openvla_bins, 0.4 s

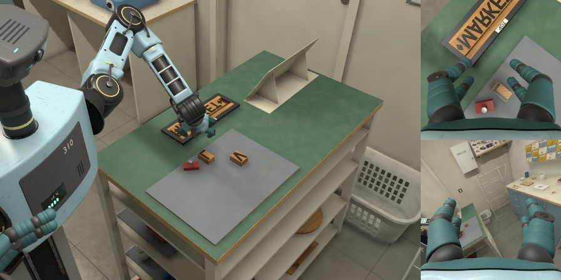R -190 162 547, 89 -22 40, 39 82 -42, 112, tips 19 -66 131, 19 66 131, -19 66 131, -19 -66 131. L -42 -35 1454, 6 25 97, 100 4 -7, 62, tips 18 39 131, 19 -39 131, -19 -40 131, -19 39 131. Base. Camera 1032, 0 -75 -66

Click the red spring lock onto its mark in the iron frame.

128 128 128 128 128 128 255 128 128 128 128 128 128 128 128 128 128 128 128 117 159 108 129 111 113 141 128 128 128 128 128 128 128 128 128 128 128 128 128 128 128
